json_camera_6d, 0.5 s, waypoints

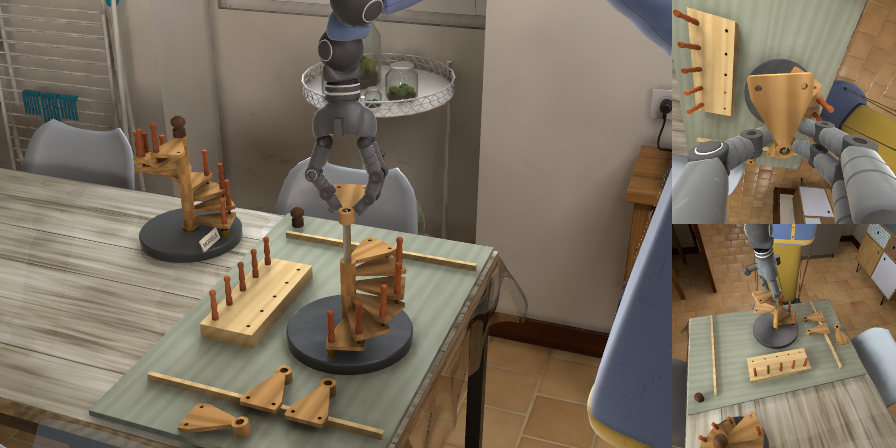R 21 -42 1592, 5 96 27, 97 2 -24, 27, tips 0 -25 176, 15 25 178, -15 23 178. Base. Camera 1735, -3 -89 -46
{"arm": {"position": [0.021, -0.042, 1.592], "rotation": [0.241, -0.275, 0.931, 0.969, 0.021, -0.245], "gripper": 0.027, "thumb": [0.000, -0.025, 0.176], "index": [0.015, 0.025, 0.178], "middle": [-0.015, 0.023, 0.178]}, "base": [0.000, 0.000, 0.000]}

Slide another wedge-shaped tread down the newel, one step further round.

{"arm": {"position": [0.022, -0.012, 1.607], "rotation": [0.248, -0.266, 0.932, 0.968, 0.027, -0.250], "gripper": 0.012, "thumb": [0.000, -0.019, 0.174], "index": [0.015, 0.019, 0.176], "middle": [-0.015, 0.022, 0.177]}, "base": [0.000, 0.000, 0.000]}
